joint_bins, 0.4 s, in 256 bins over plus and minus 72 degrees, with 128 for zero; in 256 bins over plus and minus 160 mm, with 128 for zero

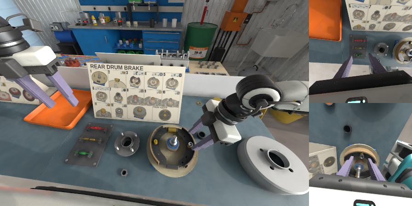R joints 104 52 -106 129 -82 67 -19, 340 -128 139, -1 25 -97, -100 -6 0, 56. L joints 116 74 -89 117 109 -109 59, 350 340 288, 0 0 -100, 20 -98 0, 64. Torso joints 369. Base. Head 6 47. Camera 149 9 538, 68 7 -73, 11 -99 0

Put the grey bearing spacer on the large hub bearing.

131 129 127 124 125 134 150 112 128 128 128 128 128 128 128 128 128 128 128 128 128 128
